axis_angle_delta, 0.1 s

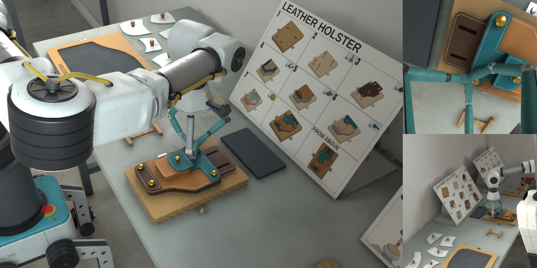R 430 -385 19, 2 3 -100, -99 14 -2, 0, tips 0 -5 164, 6 -1 164, -5 1 164. Base. Camera 91 -1044 704, 36 67 -64, 88 -47 0

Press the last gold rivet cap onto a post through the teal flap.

position: -0.2 0.0 0.0; rotation: 0.40 -0.84 -0.35 0.3; gripper: 1.4; thumb: 0.0 1.5 -0.9; index: -2.0 -0.7 -1.2; middle: 1.9 -0.9 -1.2
base: 0.0 0.0 0.0
